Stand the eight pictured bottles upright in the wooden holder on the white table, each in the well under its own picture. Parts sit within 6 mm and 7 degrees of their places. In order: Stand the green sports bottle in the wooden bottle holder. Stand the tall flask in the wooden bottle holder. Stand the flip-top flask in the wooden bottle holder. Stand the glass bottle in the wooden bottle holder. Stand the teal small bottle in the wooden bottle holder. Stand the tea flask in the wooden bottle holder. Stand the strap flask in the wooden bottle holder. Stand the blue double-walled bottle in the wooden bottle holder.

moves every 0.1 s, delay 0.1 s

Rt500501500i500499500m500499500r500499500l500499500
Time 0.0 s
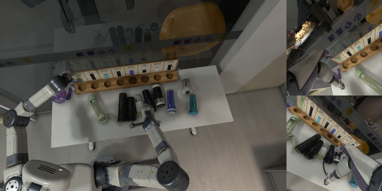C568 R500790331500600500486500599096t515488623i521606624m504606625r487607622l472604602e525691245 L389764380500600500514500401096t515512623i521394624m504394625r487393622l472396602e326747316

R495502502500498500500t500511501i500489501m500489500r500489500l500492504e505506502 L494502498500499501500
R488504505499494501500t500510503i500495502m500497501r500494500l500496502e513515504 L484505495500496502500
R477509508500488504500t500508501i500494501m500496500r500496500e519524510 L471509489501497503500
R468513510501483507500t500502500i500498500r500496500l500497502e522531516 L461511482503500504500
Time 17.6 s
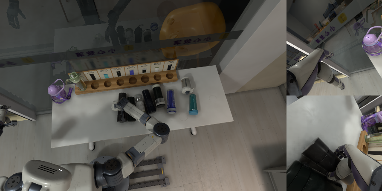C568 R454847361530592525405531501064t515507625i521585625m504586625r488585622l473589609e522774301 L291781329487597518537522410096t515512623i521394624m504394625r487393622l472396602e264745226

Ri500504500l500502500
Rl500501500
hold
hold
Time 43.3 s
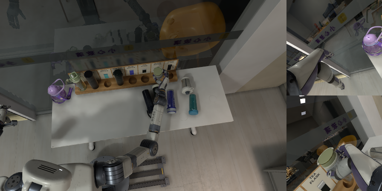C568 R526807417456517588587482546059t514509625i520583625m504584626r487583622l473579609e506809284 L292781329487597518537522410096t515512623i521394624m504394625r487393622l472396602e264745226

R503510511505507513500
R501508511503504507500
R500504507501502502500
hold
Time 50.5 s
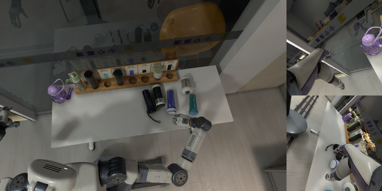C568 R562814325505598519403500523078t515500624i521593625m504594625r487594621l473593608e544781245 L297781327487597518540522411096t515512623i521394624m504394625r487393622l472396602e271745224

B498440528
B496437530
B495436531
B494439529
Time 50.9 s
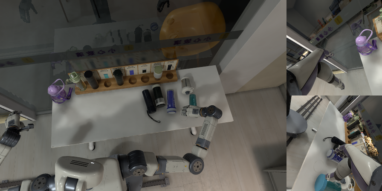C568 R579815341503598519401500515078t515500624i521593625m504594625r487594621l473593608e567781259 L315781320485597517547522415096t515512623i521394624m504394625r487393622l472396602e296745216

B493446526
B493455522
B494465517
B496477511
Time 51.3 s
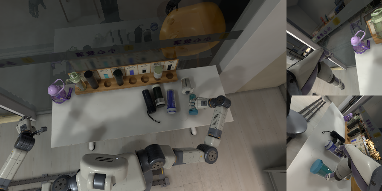C568 R593815354501598519400500507078t515500624i521593625m504594625r487594621l473593608e588781273 L332780314483597516553522418096t515512623i521394624m504394625r487393622l472396602e321745208

B498490505
hold
hold
hold
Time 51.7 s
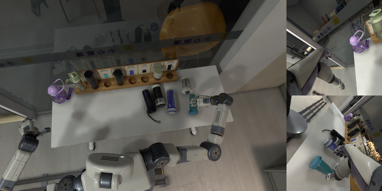C568 R595815357501598519400500506078t515500624i521593625m504594625r487594621l473593608e593781276 L334781312483597515554522419096t515512623i521394624m504394625r487393622l472396602e328745206

hold
hold
R500513501 B500500500
R499526502
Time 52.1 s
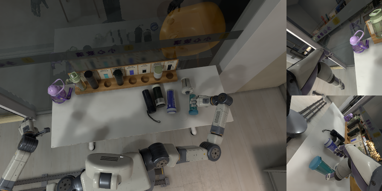C568 R595815357501598519400500506078t515500624i521593625m504594625r487594621l473593608e593781276 L334780312483597515554522419096t515512623i521394624m504394625r487393622l472396602e328745206

R498537504
R499542505
R500543505
R500540505
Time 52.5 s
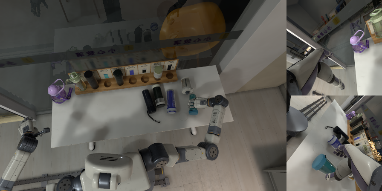C568 R594830358501598519400500506078t515500624i521593625m504594625r487594621l473593608e591784277 L334781312484597515554522419096t515512623i521394624m504394625r487393622l472396602e328745206

R500533505
R500526505
R500519504e498502506
R500514503
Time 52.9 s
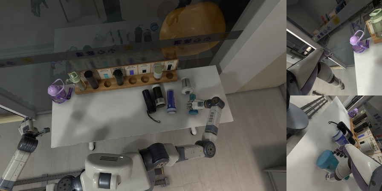C568 R594843360501598519400500506078t515500624i521593625m504594625r487594621l473593608e588788280 L334781312483597515554522419096t515512623i521394624m504394625r487393622l472396602e328745206

R501509501
R500506501
hold
hold
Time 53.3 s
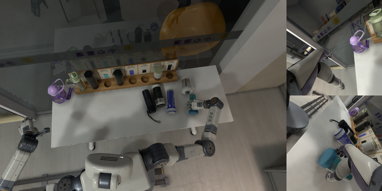C568 R594846361501598519400500506078t515500624i521593625m504594625r487594621l473593608e588789281 L334781312483597515554522419096t515512623i521394624m504394625r487393622l472396602e328745206

hold
R501501500t500506500i500494500m500494500r500493500l500494502
R500502500t500512500i500488500m500488500r500487500l500488502
Rt500512500i500488500m500488500r500487500l500487501
Rt500511500i500488500m500488500r500488500
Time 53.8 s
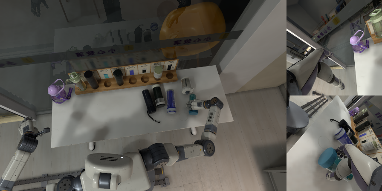C568 R595847361501598519400500506067t515505624i521588625m504588626r487588621l473587610e588789281 L334781312484597515554522419096t515512623i521394624m504394625r487393622l472396602e328745206

Rt500499500i500499500m500499500r500495500l499499499
Rt500514499i500495500m500498499r500499500
R501500500t501530496i499489499m501496499r501498500
Rt502539491i499483497m501492498r501497500
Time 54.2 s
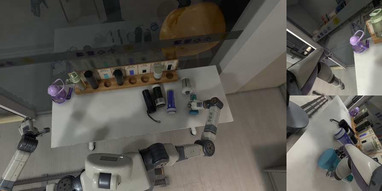C568 R594847361501598519400500506059t516508624i521582626m504582626r487580622l472580609e588789281 L334781312484597515554522419096t515512623i521394624m504394625r487393622l472396602e328745206

Rt502536492i499482497
R499498500t501537491i500479497m500488498r500495499l500497500
R498489499500500501500
R494478497500499502500m500487498
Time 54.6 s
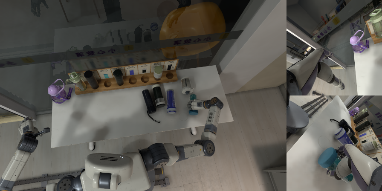C568 R594847361501598519400500506056t516512624i521583625m504583625r487582622l472580609e588789281 L334781312483597515554522419096t515512623i521394624m504394625r487393622l472396602e328745206

R485465496499499506500
R473457494498498511500
R460455495496499517500
R450457496493499522500e498504502
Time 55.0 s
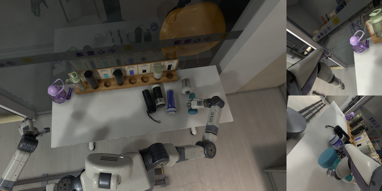C568 R588835360493598518400492505056t516512625i521582625m504583625r487581621l472577609e589788279 L334781312483597515554522419096t515512623i521394624m504394625r487393622l472396602e328745206

R444461501488501527500e495506509
R441466505484503530500e491510515
R438472511478506532500e487515518
R437476515474508532500
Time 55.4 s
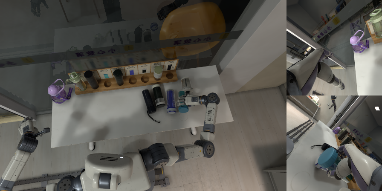C568 R566818359460592504409460510056t516512625i521582625m504582625r487581621l472577609e587790281 L334780312483597515554522419096t515512623i521394624m504394625r487393622l472396602e328745206

R437480519469510532500
R436483521466512531500
R434486523462514528500t499537491m501488498
R433488524461515526500e477525498
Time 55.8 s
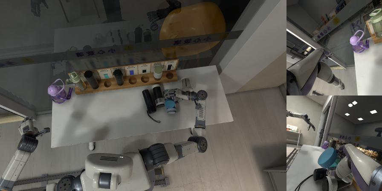C568 R539808365425563480436436542056t516512625i521582625m504582625r487581621l472577609e579799288 L334781312483597515554522419096t515512623i521394624m504394625r487393622l472396602e328745206

R433490525460516522500
R432492525459517520500
R432493524460518517500
R431496522462518515500e492509496
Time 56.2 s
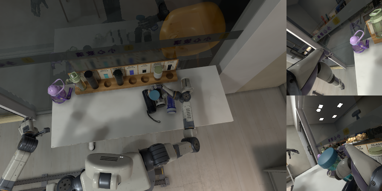C568 R511802374406522474467457584056t515511625i521582625m504583626r487582621l472577609e571808287 L334781312483597515554522419096t515512623i521394624m504394625r487393622l472396602e328745206

R430498521467519513500e496503504
R429500519472520511500e498498514
R429503515481522510500e494497522
R430505511489524509500e489497532
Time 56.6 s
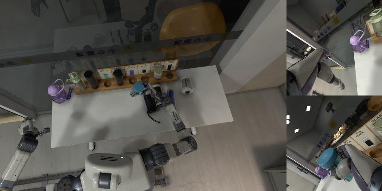C568 R483800383400495494494497600056t514512625i521582625m504583626r487582621l472577609e568810289 L334781312483597515554522419096t515512623i521394624m504394625r487393622l472396602e328745206

R432509508498529505500t502537491r501495500e472507533
R434512507503533499500e447524525
R436514508504537493500e420536514
R437514510501541489500e399536510
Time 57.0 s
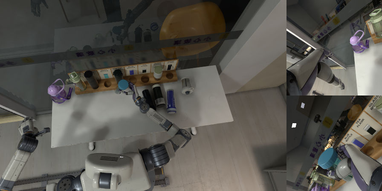C568 R456802389406487531531504595056t514512625i521582625m504583626r488582622l472577609e557813300 L334780312483597515554522419096t515512623i521394624m504394625r487393622l472396602e328745206

R442511515499543488500e386525509
R446510520496544489500e377509509
R457510522496538492500e392491512
R467509522497529495500t503537491e419477520
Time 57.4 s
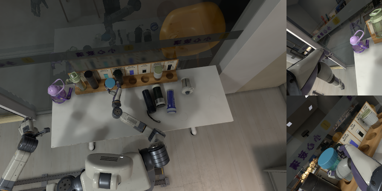C568 R435808397437499578578497563056t514512625i522582625m504583626r488582622l472577609e514824303 L334781312483597515554522419096t515512623i521394624m504394625r487393622l472396602e328745206

R480508520498518497500e451474525
R489506517499510498500e475478524
R497505511e491488515
Re498495507
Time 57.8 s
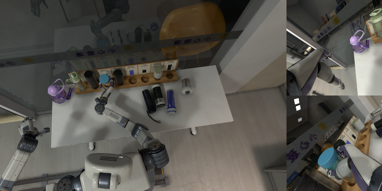C568 R426811406463504593592494538056t515512625i522582625m504583626r488582622l472577609e491815312 L334781312483597515554522419096t515512623i521394624m504394625r487393622l472396602e328745206

hold
hold
hold
R498509502501500500500e499497504
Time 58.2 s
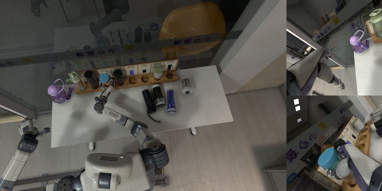C568 R426812407463504593593494537056t515512625i522582625m504583626r488582622l472577609e490814314 L334781312483597515554522419096t515512623i521394624m504394625r487393622l472396602e328745206

R498517503e499494508
R499518502501500500500e499495508
R500514499e501497504
R500511496e502499502
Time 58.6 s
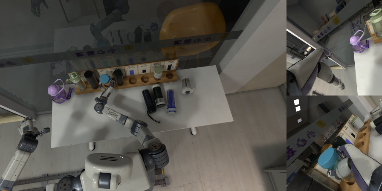C568 R426817408463503593593493537056t515512625i522582625m504583626r488582622l472577609e490812316 L334781312483597515554522419096t515512623i521394624m504394625r487393622l472396602e328745206

R501508495e503500502
R500506499497500499500t504537491m500488498e502499504
R499506505494500499500e500496506
R498506511489500499500e498492510
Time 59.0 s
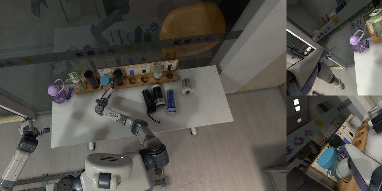C568 R426821406463504593593493537056t515512625i522582625m504583626r488582622l472577609e491812317 L334781312483597515554522419096t515512623i521394624m504394625r487393622l472396602e328745206

R498507514486500498500e497490510
R497506515486499498500e497489511
R498507512488500498500e497489511
R499507508492500498500t501537491r500495499e498492508
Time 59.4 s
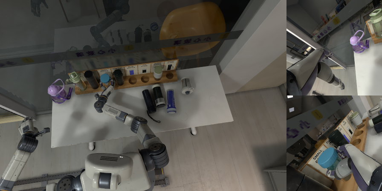C568 R425824411463520591593498538056t517512625i521582625m504582626r488581622l472577609e490808321 L334781312483597515554522419096t515512623i521394624m504394625r487393622l472396602e328745206

R500506504495500499500
hold
R500502500
hold
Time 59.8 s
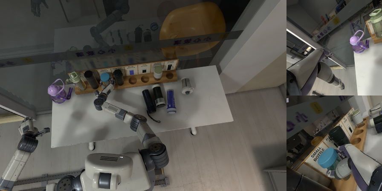C568 R425826414464528589593499538056t517511625i522582625m504582626r487581621l472577609e489806323 L334781312484597515554522419096t515512623i521394624m504394625r487393622l472396602e328745206

hold
hold
R500500500t500537491
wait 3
R500500500
hold
hold
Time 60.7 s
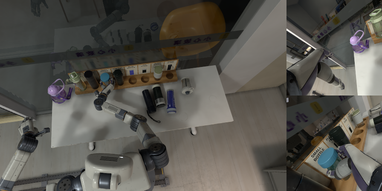C568 R425826414464528589593499538056t516511625i521582625m504583625r487582622l472577609e489806323 L334781312483597515554522419096t515512623i521394624m504394625r487393622l472396602e328745206

hold
Rt499527495i499485498m500492498r500497500
Rt500508500i500496500m500498500r500499500
Rt500499500i500501500m500501500r500501500l500501500
Rt500497500i500504500m500503500r500503500l500504500
Rt500495499i500506500m500506500r500506500l500507500
Rt499488499i500513500m500512500r500512500l500515498
Rt499491500i500507500m500507500r500508500
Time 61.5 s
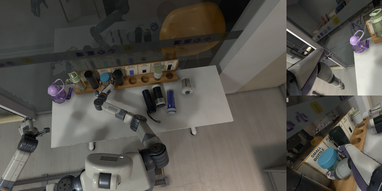C568 R425826414464528589593499538066t516506624i521587626m504587626r487586622l472583609e489806323 L334781312484597515554522419096t515512623i521394624m504394625r487393622l472396602e328745206

Rt499496500i500503500
Rt500502500
Rm500499500
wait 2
R500500499
R504499492500499499500
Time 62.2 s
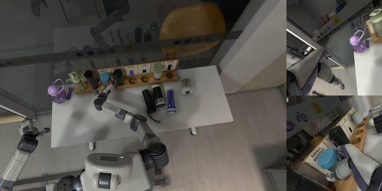C568 R425826414464528589593499538076t515502624i521593626m504592626r487592622l472593607e489806323 L334781312484597515554522419096t515512623i521394624m504394625r487393622l472396602e328745206

R508498484500496498500
R515499474500488495500
R521500467500479492500e568518496
R527502465501469488500e590509500
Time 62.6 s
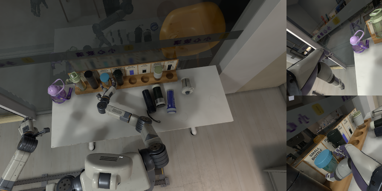C568 R428826406456530584588495548076t516502624i521593626m504592626r487592622l472593607e498811321 L334781312484597515554522419096t515512623i521394624m504394625r487393622l472396602e328745206

R528504467502461486500e600493504
R529505471503456485500e602476506
R530504476505455486500e593460507
R534500481506455487500e584450505
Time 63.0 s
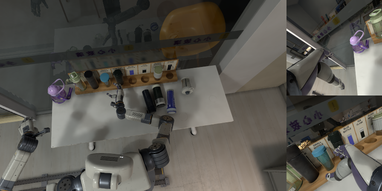C568 R438828392425540553549479585076t516502624i521592626m504592626r487592622l472594607e535809322 L334781312484597515554522419096t515512623i521394624m504394625r487393622l472396602e328745206

R538496486507456487500
R540490492508463489500
R540487496508470490500
R539486499509475491500
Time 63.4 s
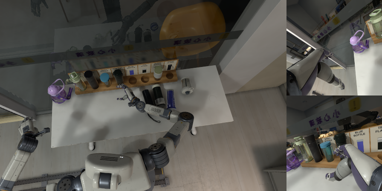C568 R452826385414550513494466594076t516502624i521592626m504592626r487592622l472594607e564791322 L334781312484597515554522419096t515512623i521394624m504394625r487393622l472396602e328745206

R540487503510480491500e519512468
R542489506512484491500e511517469
R547488509518485490500e507517471
R557492510527484488500e504517472
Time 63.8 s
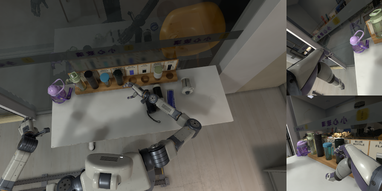C568 R469821386420560499464455582076t516502624i521592626m504592626r487592622l472594607e573792311 L334780312484597515554522419096t515512623i521394624m504394625r487393622l472396602e328745206

R564497510534483485500e504513477
R566502508537482484500e505506483
R566507503536481480500e510496489
R565510497532480477500e516484494
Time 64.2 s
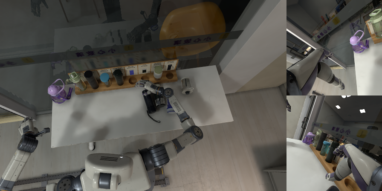C568 R495821389434574513437436543076t516502624i521592626m504592626r487592622l472594607e575797302 L334781312484597515554522419096t515512623i521394624m504394625r487393622l472396602e328745206

R563509491525478473500
R560508485518477472500
R552507483510479473500
R543508484505481476500
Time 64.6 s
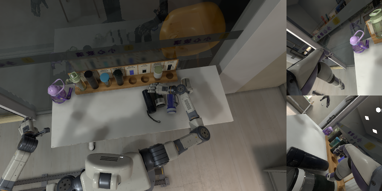C568 R521825385458588523410456501076t516502624i521592626m504592626r487592622l472594607e583788300 L334781312484597515554522419096t515512623i521394624m504394625r487393622l472396602e328745206

R531510488502485482500
R519512493500490488500
R509510497499495493500
hold
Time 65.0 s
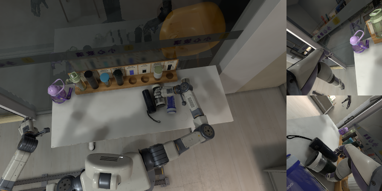C568 R533830380474595520404478482076t516502624i521592626m504592626r487592622l472594607e587779301 L334781312484597515554522419096t515512623i521394624m504394625r487393622l472396602e328745206

R500500500500499499500
R500500499
hold
hold
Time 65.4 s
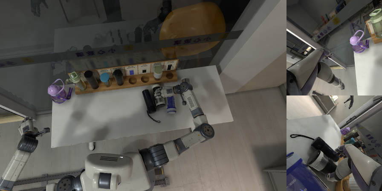C568 R533830380476595519404479481076t516502624i521592626m504592626r487592622l472594607e586779302 L334781312484597515554522419096t515512623i521394624m504394625r487393622l472396602e328745206

R496512503501500498500
R492524505501500496500
R490530506501500496500
R492528507e489514507
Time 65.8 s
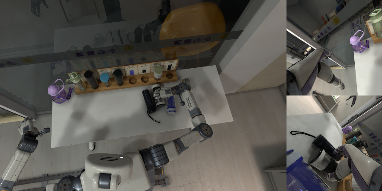C568 R531836381479596520403483481076t516502624i521592626m504592626r487592622l472594607e585781303 L334781312483597515554522419096t515512623i521394624m504394625r487393622l472396602e328745206

R494524505
R496518504
R498512502
R498507502
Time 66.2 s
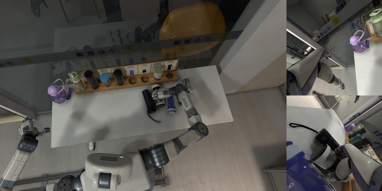C568 R529845383480596521403484481076t516502624i521592626m504592626r487592622l472594607e581787305 L334781312483597515554522419096t515512623i521394624m504394625r487393622l472396602e328745206

R500504501500500499500
R500501500
hold
hold
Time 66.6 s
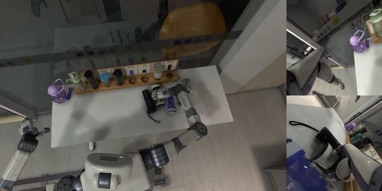C568 R529847384480596521403484481076t516502624i521592626m504592626r487592622l472594607e580788306 L334781312483597515554522419096t515512623i521394624m504394625r487393622l472396602e328745206

hold
R500501500t499513500i500490499m500489499r500488500l500482502
R500502501
Rt500512500i500489500m500488500r500488500l500485501
R500501500t500505500i499498500m500499500r500499500l500503500
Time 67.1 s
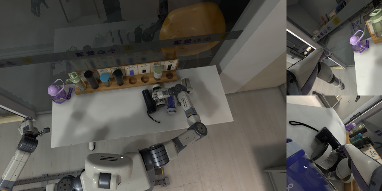C568 R529847384480596521403484481062t515508624i521585625m504585625r487584622l472578609e579788306 L334781312484597515554522419096t515512623i521394624m504394625r487393622l472396602e328745206

Rt501520498i499492500m500497499r500498500l500506500
Rt501534494i499485499m500494499r501497500
Rt502538492i500482498m500491498l500501500
Rt502538492i500479498m501488499r501495499l500498500
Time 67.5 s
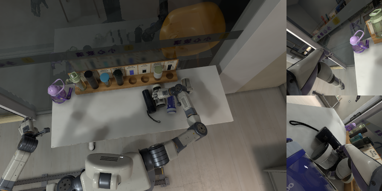C568 R529847384481596521403485481060t515510624i521585625m504586625r487585622l472583609e579788306 L334781312483597515554522419096t515512623i521394624m504394625r487393622l472396602e328745206

Rm501487498
R500498500i499479497
R500489499499501501500m500488498l500498500
R501477499499502502500
R501462501496507506500
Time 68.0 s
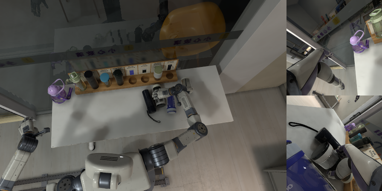C568 R529845384480596520403484482059t515510624i521584625m504585625r488584621l472580609e580788305 L334781313483597515554522419096t515512623i521394624m504394625r487393622l472396602e328745206

R498453502491513511500
R489451505486521517500e510487494
R477456508483528522500
R465460513483534524500
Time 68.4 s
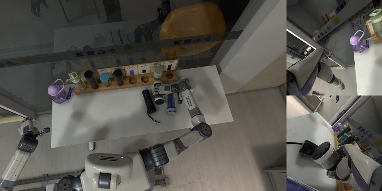C568 R525827385467594512406466507059t516510624i521584625m504585625r488584621l472579609e584782303 L334781312484597515554522419096t515512623i521394624m504394625r487393622l472396602e328745206

R456463516483537525500
R453467520485539526500e503503490
R456472524488540528500e500503495
R465480529491538530500e495509500
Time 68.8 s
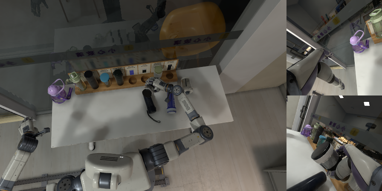C568 R507812392442580515440446559059t516510624i521584625m504585625r488584621l472579609e586783299 L334781312483597515554522419096t515512623i521394624m504394625r487393622l472396602e328745206

R474488533493537533500
R485495534494535535500
R492499533495535536500
R498504527495535535500t501538491i500480498r500495500
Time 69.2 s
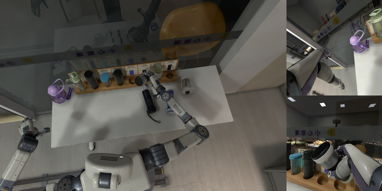C568 R498807406425552542504441580059t515510624i520584625m504585625r488584621l472579609e582788300 L334781312483597515554522419096t515512623i521394624m504394625r487393622l472396602e328745206

R501506520496535534500e453555492
R504508511497537532500e442560485
R505509504497538531500
R504509499498537529500
